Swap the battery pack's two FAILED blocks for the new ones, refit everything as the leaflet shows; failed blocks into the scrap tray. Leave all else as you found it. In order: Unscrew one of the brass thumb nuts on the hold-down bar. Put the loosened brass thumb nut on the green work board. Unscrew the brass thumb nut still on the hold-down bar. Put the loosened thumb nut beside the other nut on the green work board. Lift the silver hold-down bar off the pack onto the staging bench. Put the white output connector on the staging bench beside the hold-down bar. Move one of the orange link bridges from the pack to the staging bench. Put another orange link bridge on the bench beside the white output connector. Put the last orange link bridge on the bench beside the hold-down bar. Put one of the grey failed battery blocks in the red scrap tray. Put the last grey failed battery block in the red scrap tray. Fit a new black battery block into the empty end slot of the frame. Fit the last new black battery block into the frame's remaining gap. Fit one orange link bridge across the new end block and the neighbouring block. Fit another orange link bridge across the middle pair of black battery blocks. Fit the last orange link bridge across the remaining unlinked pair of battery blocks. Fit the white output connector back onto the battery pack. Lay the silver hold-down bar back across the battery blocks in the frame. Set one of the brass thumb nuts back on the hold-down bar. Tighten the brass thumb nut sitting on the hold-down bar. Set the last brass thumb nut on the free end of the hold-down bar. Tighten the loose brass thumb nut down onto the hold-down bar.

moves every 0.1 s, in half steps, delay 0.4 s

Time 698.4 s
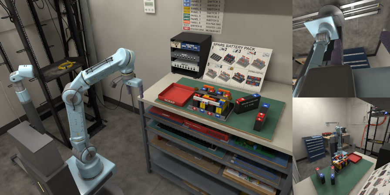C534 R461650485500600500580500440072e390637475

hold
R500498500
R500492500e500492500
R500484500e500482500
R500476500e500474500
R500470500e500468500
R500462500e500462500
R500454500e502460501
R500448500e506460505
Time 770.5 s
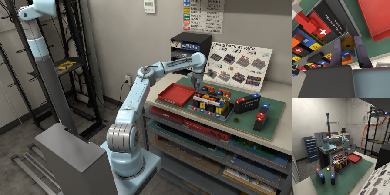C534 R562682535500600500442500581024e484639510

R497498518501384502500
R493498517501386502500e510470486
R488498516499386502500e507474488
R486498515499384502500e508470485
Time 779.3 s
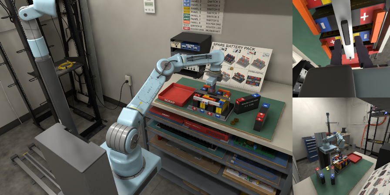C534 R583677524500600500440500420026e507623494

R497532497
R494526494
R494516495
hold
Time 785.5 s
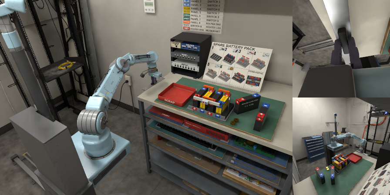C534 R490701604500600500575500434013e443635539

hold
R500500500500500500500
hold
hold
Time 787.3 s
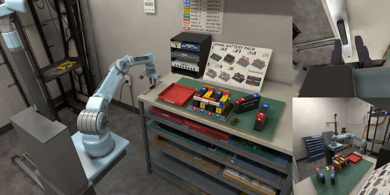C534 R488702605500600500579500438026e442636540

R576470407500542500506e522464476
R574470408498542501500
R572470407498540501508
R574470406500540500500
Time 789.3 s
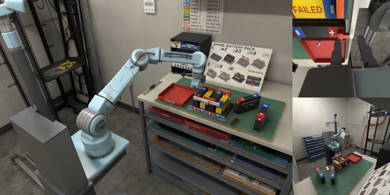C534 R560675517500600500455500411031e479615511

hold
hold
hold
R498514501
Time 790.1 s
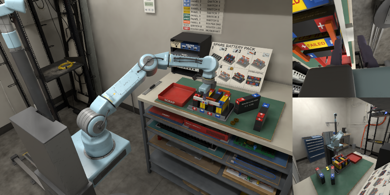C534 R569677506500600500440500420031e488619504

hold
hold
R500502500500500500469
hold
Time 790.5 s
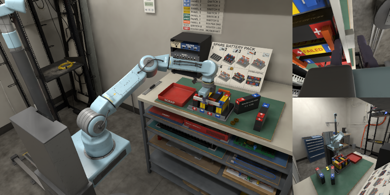C534 R569683505500600500440500420031e488622506

hold
hold
hold
hold
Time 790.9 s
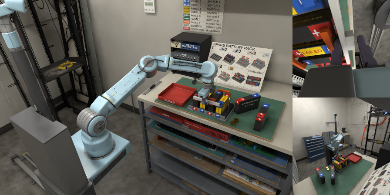C534 R569684505500600500440500420028e488622506

hold
hold
R500488500
R500476500
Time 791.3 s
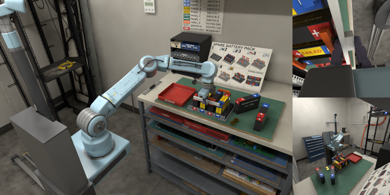C534 R569684505500600500440500420024e488622506

R500460500
R501460502500502500500
R495466510500506500500
R484474522500512500500
R470486547500522500500
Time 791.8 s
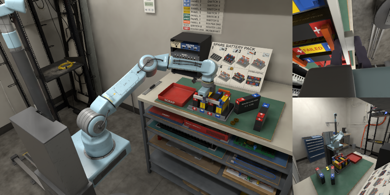C534 R568681505500600500440500420024e488621506

R457496570500532500500
R444500589500540500500
R439500594500546500500e440516563
R444500589500544500500
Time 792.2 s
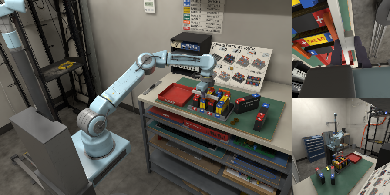C534 R566674509500600500435500424024e486618506

R451504580500536500500
R459506563500530500500
R461510558500528500500
R456520568500534500500
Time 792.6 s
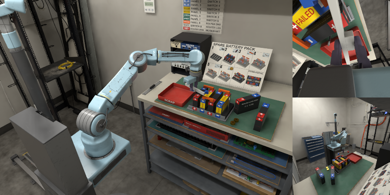C534 R554674528500600500414500448024e474619517

R447526585500540500500
R441532594500544500500e453548544
R440534596502546499500e452554542
R440536596502546499500
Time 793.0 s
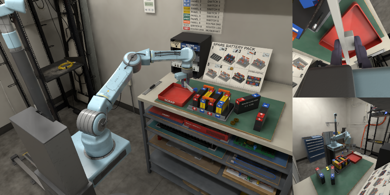C534 R544676542500600500404500471024e465622525

R440536596500546500500
R438536597500546500500
R438538597502546499500
R439540594502546499500
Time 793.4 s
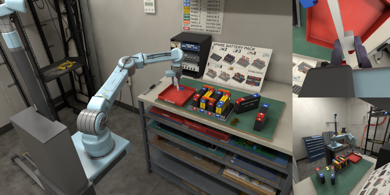C534 R531683562500600500400500504024e455632534

R442546589500544500500
R453554571500536500500
R469560549502524499500
R485564527502514499500e502550501
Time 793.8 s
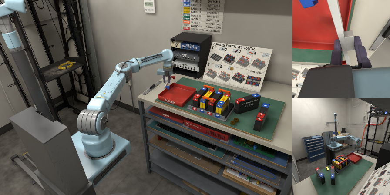C534 R518691583500600500407500538024e449643539

R495562510
R501546502500502500500
R500526500
hold
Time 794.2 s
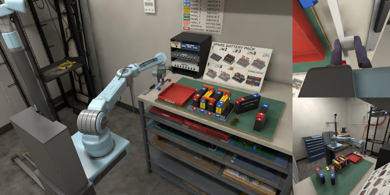C534 R508703597500600500419500559024e448653541

R502504499
R502504499
hold
R502504499499500498510
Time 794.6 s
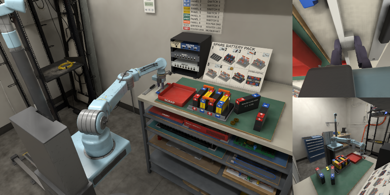C534 R508711598500600500420500560024e449660541

R502504499499500498508
hold
hold
R500496500
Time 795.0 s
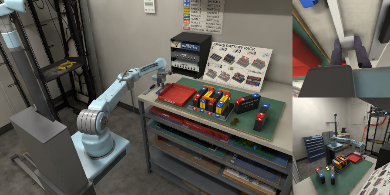C534 R508711598500600500420500560024e449660541

R502484499
R503470497
R503456497500496500500
R501448498500488500500
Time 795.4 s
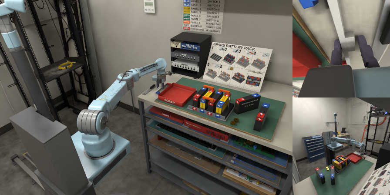C534 R508712597501600500420500560032e449660541

R501458498500472500500
R503474497500452500500
R507482496500430500500
R508484491501414502497
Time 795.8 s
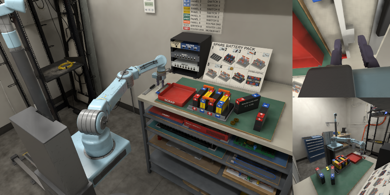C534 R509704597501600500419500558032e449657541

R506482492499406502500e508482493
R506482492498402501500e507484496
R508482493500402500500
R508482491500402500500
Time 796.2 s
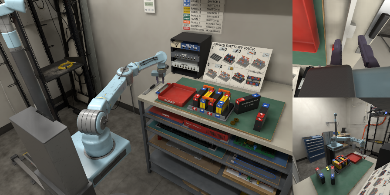C534 R510698596501600501402500520032e449651540

R508484491500402500500
R506484492498402501500
R508482491498402501497
R508482491500400500500e506478494
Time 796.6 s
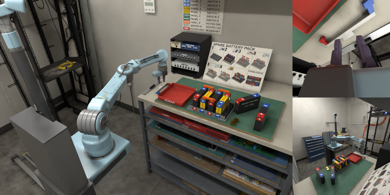C534 R511695594500600501414500449029e450646539

R508482491500402500500e506480494
R506484492500404500500e508480493
R508482493500402500500e510478491
R506482492500402500500
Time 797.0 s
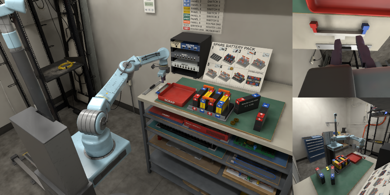C534 R513691593500600500471500404026e452640538

R506482492500402500500
R508484491498402501497
R508482491500402500500
R508482491500402500496
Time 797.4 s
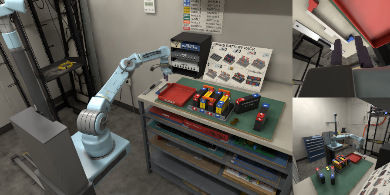C534 R514687591500600500543500410026e454636536

R506482492500402500500e509482489
R508484493500402500500e510486491
R506484494500402500500e511482488
R508482491500404500500e510482486
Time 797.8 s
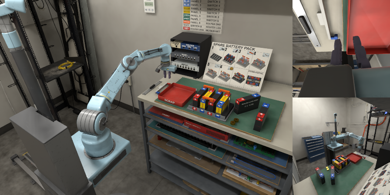C534 R516684589500600500589500454023e457630533

R508484491500410500500
R506486494500422500500
R505490494500444500500
R501494498500464500500
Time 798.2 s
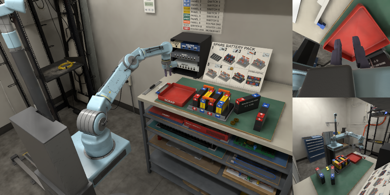C534 R517680587500600500594500535022e459626531

R499496498500482500500
hold
hold
hold
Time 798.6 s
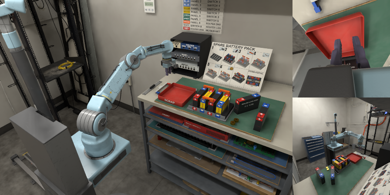C534 R518677586500600500564500577022e461623528

B500499500
B500494500
B500484500
B500472500
B500462500
B499453499
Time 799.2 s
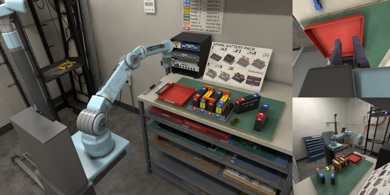C534 R518677586501600500560500580022e461622528

B499446499
B500440500
R502502501 B499437500
B499437500
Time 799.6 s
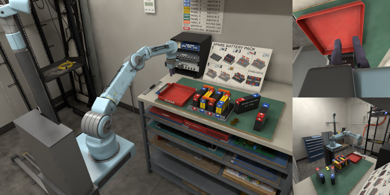C534 R525677581501600500560500580022e470622521

B500438499
B499441499
B499446500
B500453500
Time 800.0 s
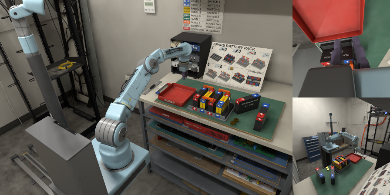C534 R548677564500600500560500580022e490623506

B500461500
B500471500
B500482500
hold
